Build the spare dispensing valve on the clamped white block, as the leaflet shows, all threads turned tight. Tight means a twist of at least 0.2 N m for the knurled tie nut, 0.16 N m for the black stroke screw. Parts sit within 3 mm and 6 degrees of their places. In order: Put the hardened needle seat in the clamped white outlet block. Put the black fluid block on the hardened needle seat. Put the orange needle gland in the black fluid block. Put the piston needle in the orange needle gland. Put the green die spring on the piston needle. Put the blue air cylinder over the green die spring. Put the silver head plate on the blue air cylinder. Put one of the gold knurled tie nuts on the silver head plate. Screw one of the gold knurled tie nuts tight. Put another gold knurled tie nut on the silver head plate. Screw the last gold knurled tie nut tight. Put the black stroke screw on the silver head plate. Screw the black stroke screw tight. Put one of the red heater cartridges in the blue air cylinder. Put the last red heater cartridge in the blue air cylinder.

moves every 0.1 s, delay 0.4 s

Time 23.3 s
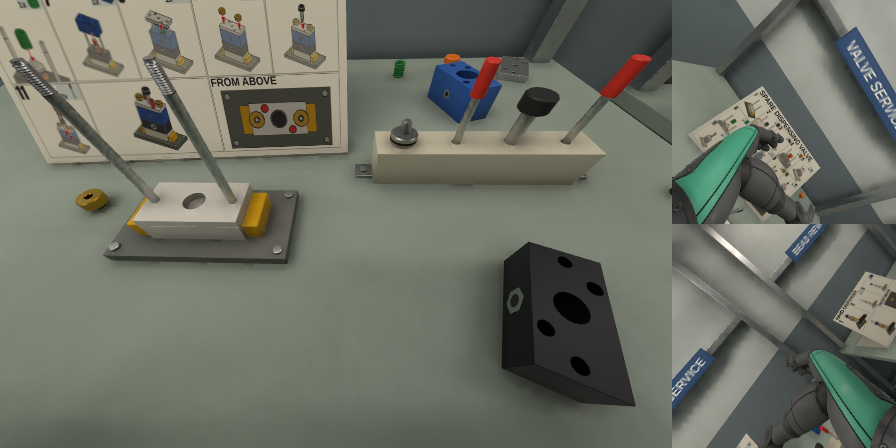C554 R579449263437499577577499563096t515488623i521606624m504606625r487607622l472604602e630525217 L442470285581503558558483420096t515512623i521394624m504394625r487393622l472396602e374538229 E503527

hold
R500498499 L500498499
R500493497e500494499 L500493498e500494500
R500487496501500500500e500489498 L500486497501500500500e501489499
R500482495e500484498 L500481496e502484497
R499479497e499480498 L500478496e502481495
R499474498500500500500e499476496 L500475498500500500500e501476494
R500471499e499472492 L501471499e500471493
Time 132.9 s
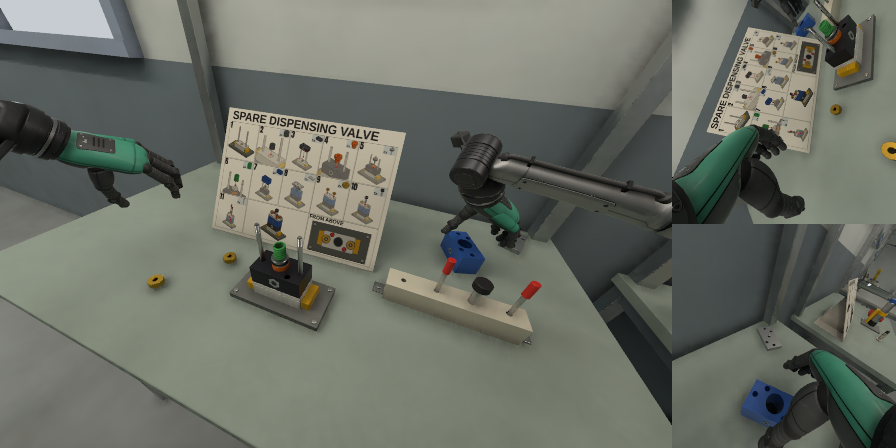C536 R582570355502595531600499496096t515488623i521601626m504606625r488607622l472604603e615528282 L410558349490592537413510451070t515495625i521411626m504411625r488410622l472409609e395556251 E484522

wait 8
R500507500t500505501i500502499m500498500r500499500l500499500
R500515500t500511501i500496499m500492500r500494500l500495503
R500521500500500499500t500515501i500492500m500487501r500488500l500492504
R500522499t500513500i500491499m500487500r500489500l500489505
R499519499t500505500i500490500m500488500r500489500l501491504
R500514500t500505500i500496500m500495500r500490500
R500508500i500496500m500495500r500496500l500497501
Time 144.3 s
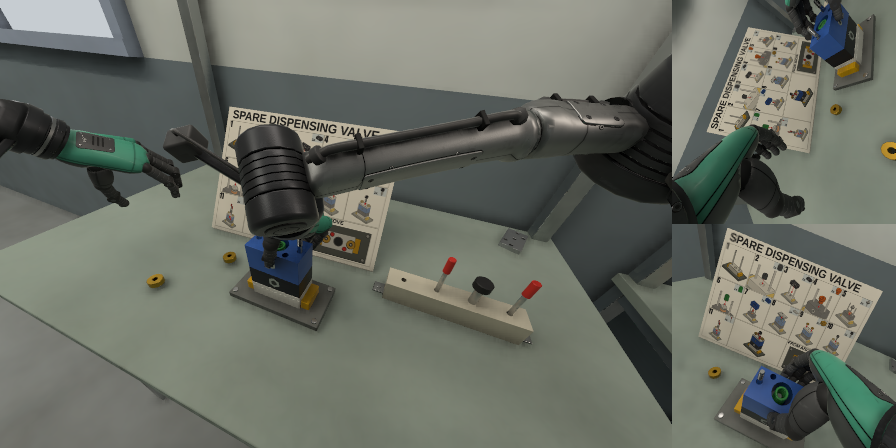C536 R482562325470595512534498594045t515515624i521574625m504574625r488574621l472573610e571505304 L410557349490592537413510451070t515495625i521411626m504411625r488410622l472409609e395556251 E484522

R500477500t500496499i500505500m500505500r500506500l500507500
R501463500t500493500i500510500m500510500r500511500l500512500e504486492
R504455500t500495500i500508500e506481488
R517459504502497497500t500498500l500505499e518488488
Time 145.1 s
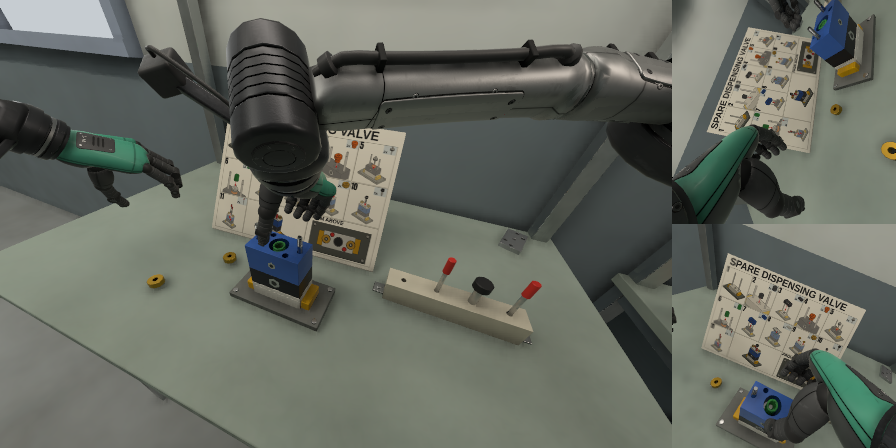C536 R484546325470595512533498594065t515506624i521586625m504586625r488586622l472588610e573500301 L410558349490592537413510451070t515495625i521411626m504411625r488410622l472409609e395556251 E484522

R553504516507490491500
R553504516506489491500
R553505516506489492500e546531466
R553506517505490492500
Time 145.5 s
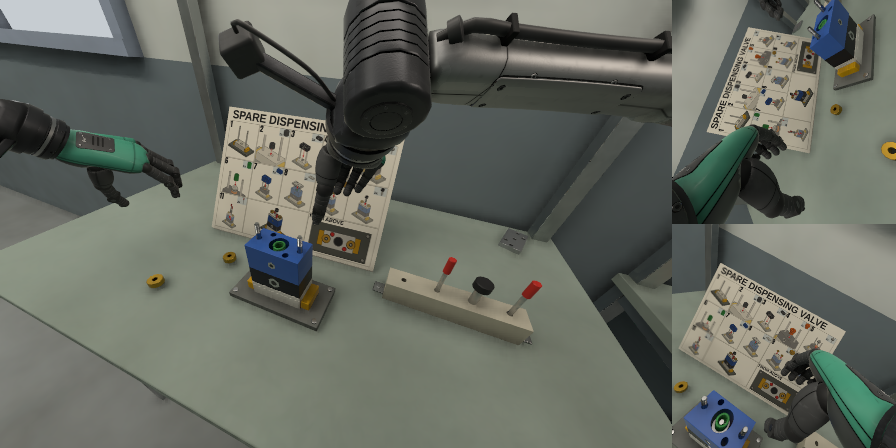C536 R502541331479596518520487597064t515507624i521586625m504587625r488587622l472589609e590502295 L410557349490592537413510451070t515495625i521411626m504411625r488410622l472409609e395556251 E484522

R553506516504490493500
R553508517502489493500
R553509517501489494500
R553509517500489495500
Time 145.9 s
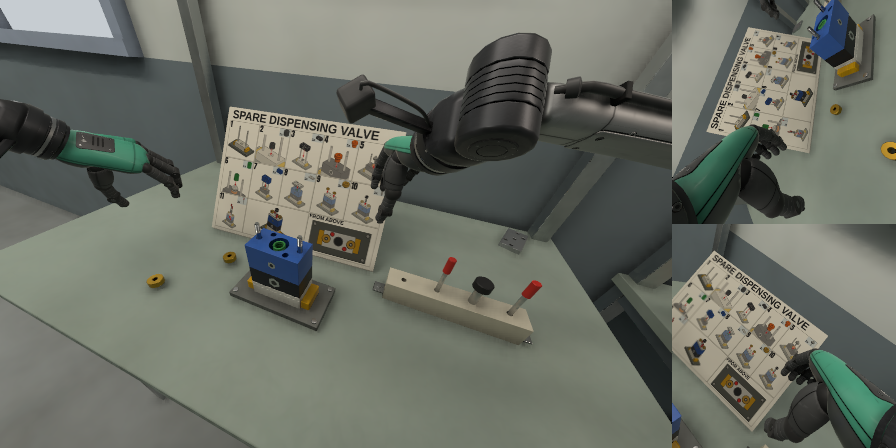C536 R525543338487596524503477597064t515507624i521586625m504587625r488587622l472589609e610514284 L410558349490592537413510451070t515495625i521411626m504411625r488410622l472409609e395556251 E484522

R553510517500489495500
R553511517499488496500
R552512518497488496500
R552513518496489497500
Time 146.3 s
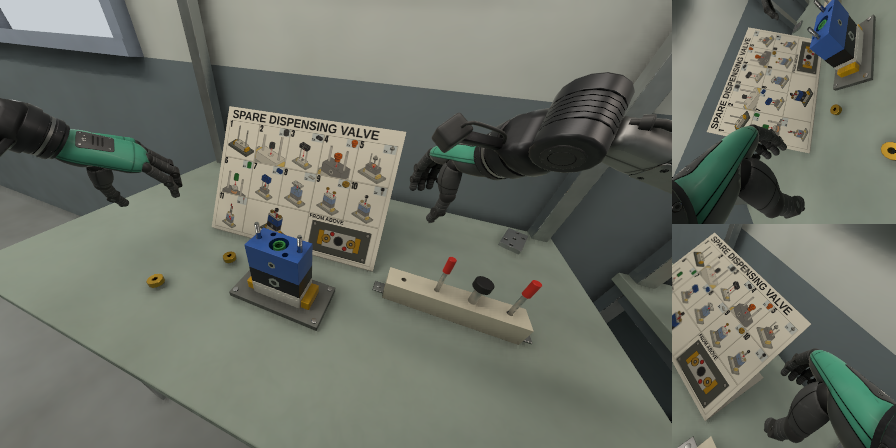C536 R547547346492597525486475596064t515507624i521586625m504587625r488587622l472589609e623529269 L410557349490592537413510451070t515495625i521411626m504411625r488410622l472409609e395556251 E484522

R552513518496489497500e500507494
R553513517495488497500e500504499
R552513517495488497500e498500506
R552514518495488497500
